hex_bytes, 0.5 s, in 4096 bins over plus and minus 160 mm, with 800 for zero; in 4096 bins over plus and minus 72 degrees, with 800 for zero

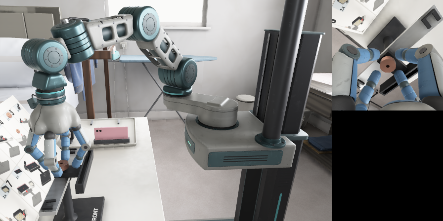R -254 338 520, 0 100 -1, 99 0 13, 47, tips 0 -33 157, 33 0 157, 0 33 158, -33 0 158. Base. Camera 533, 1 35 94, 100 -2 0

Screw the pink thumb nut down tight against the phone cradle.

8058028067FB808563B40800800800800800800800800800800800800800800800
